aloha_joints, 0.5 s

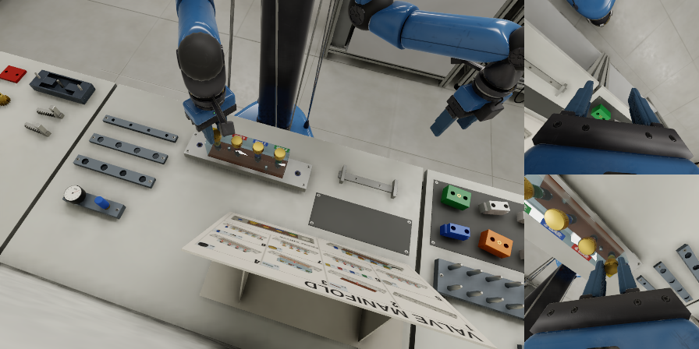R joints -28 9 99 0 -108 153, 437 -23 948, 0 0 -100, 83 -56 0, 24. L joints 59 -3 117 0 -114 -24, 248 494 966, 0 0 -100, -57 82 0, 64. Torso joints 796. Base. Camera 783 180 1534, -43 -11 -90, -30 95 3
[1.026, -0.049, 2.033, 0.000, -1.985, -0.416, 0.68, -0.494, 0.154, 1.735, 0.000, -1.888, 2.665, 0.26, 0.796, 0.000, 0.000, 0.000]

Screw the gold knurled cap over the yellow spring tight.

[1.026, -0.049, 2.034, 0.000, -1.985, -0.415, 0.68, -0.494, 0.154, 1.734, 0.000, -1.887, 2.918, 0.42, 0.796, 0.000, 0.000, 0.000]
